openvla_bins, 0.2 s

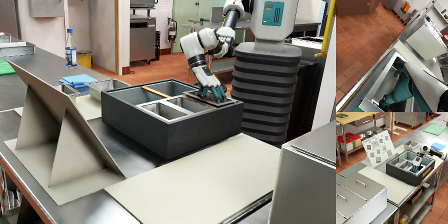R 143 -32 1237, -13 92 38, 70 36 -62, 94, tips 19 -2 126, 25 124 114, 4 91 125, -14 122 115, -19 34 62. Base. Camera 1395, 4 -94 -35

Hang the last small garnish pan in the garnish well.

128 131 129 130 129 127 255 128 128 128 128 128 128 128 128 128 128 128 128 128 128 128 128 128 128
